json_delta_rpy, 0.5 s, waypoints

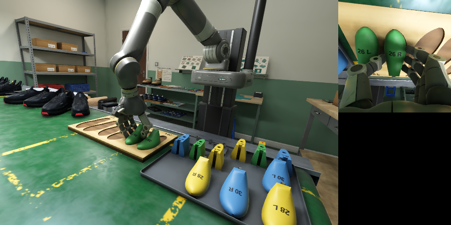R 528 -120 52, -26 -5 -97, 13 -99 1, 47, tips 0 -35 176, 30 35 178, 0 36 178, -30 31 178. Base. Camera 966 358 317, -78 -57 -26, -60 80 7

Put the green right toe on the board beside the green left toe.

{"arm": {"position": {"x": 0.2, "y": 0.0, "z": 1.2}, "rotation": {"roll": 0.3, "pitch": 0.3, "yaw": 0.1}, "grip": 0.33, "thumb": {"thumb_x": 0.0, "thumb_y": -2.0, "thumb_z": 0.0}, "index": {"index_x": 0.0, "index_y": 4.3, "index_z": 0.6}, "middle": {"middle_x": 0.0, "middle_y": 0.1, "middle_z": 0.0}, "ring": {"ring_x": 0.0, "ring_y": 3.0, "ring_z": 0.0}}, "base": {"forward": 0.1, "left": 0.0, "turn_left": 0.0}}
